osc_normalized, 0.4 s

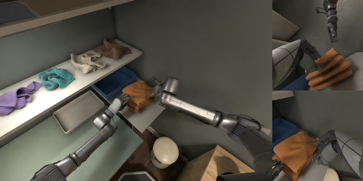R 618 -149 1022, 12 46 -88, 81 -55 -18, 43, tips 14 22 134, 25 80 135, 7 80 135, -11 81 132. L 614 19 948, 63 -62 -47, -34 33 -88, 22, tips 16 -33 134, 25 -70 135, 7 -71 135, -11 -71 131. Base. Camera 132 -5 1623, 65 -4 -76, -6 -100 0

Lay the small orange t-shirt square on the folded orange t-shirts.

[0.000, 0.000, 0.000, 0.000, 0.000, 0.000, 0.17, 0.000, 0.000, 0.000, 0.000, 0.000, 0.000, 0.000, 0.000, 0.000, 0.000, 0.000, 0.000, -0.003, 0.006, 0.031, 0.042, 0.040, -0.001, 0.43, 0.000, 0.007, 0.006, 0.000, 0.000, 0.000, 0.000, 0.000, 0.000, 0.000, 0.000, 0.000, 0.000, 0.000, 0.000]
